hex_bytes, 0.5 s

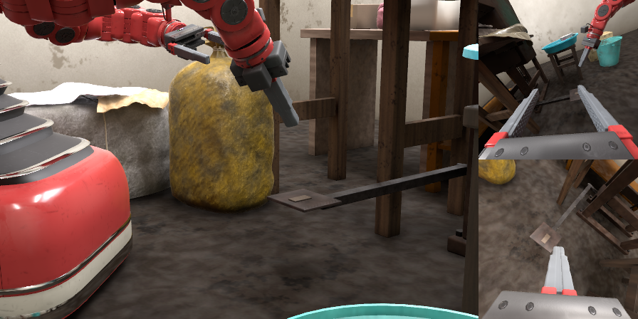R 82 161 1015, 43 79 45, 88 -26 -40, 0. L -39 68 1317, 68 20 -70, -73 27 -63, 80. Camera 491, 0 22 98, 100 1 0

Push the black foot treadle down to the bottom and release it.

947706B6176F7EAA96FFF7FD7FE7FD800800800000
